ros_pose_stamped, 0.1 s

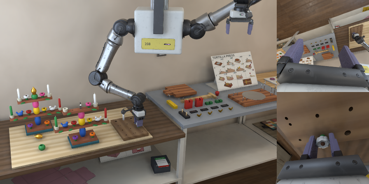R 208 -110 60, 0 0 -100, -87 -49 0, 33. L 405 414 719, 0 0 -100, 0 -100 0, 94. Base. Camera 1999 90 1037, -92 -10 -39, -11 99 0
right_pose: {position: {x: 0.2082, y: -0.1100, z: 0.0602}, orientation: {x: -0.862, y: 0.507, z: -0.001, w: 0.001}}
right_gripper: {position: 0.0326}
left_pose: {position: {x: 0.4053, y: 0.4144, z: 0.7186}, orientation: {x: -1.000, y: 0.000, z: 0.000, w: 0.000}}
left_gripper: {position: 0.0940}
base: {forward: 0.0000, left: 0.0000, turn_left: 0.000}

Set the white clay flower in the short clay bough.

right_pose: {position: {x: 0.2081, y: -0.1100, z: 0.0702}, orientation: {x: -0.862, y: 0.507, z: -0.001, w: 0.001}}
right_gripper: {position: 0.0290}
left_pose: {position: {x: 0.4051, y: 0.4144, z: 0.7186}, orientation: {x: -1.000, y: 0.000, z: 0.000, w: 0.000}}
